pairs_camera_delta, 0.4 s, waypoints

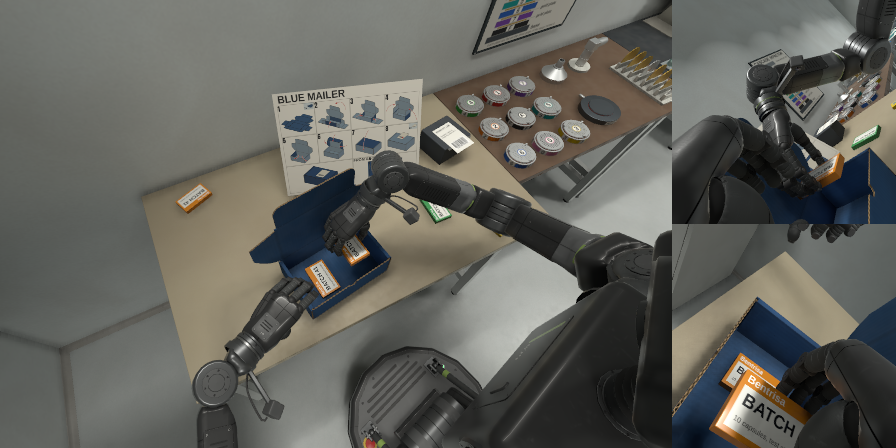R 33 51 854, -1 51 86, -82 48 -30, 50, tips 15 12 124, 21 77 125, 4 77 125, -13 77 122, -27 74 109. L -64 163 710, 35 -12 93, -52 80 30, 36, tips 15 -21 124, 21 -72 125, 4 -72 125, -13 -73 121, -28 -75 109. Base. Camera 885, 1 -51 -86

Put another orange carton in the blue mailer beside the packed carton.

R: position x=-1 y=+20 z=+34 grip=-15 thumb thumb_x=+0 thumb_y=+10 thumb_z=-1 index index_x=+0 index_y=-5 index_z=-1 middle middle_x=+0 middle_y=-3 middle_z=+0 ring ring_x=+0 ring_y=-1 ring_z=+0 little little_x=+0 little_y=+0 little_z=+0 | L: position x=+0 y=+0 z=+0 rotation rx=+0.0 ry=-0.1 rz=+0.0 grip=-1 thumb thumb_x=+0 thumb_y=+0 thumb_z=+0 index index_x=+0 index_y=-1 index_z=-1 little little_x=+0 little_y=+0 little_z=+0 | base forward=+0 left=+0 turn_left=+0.0
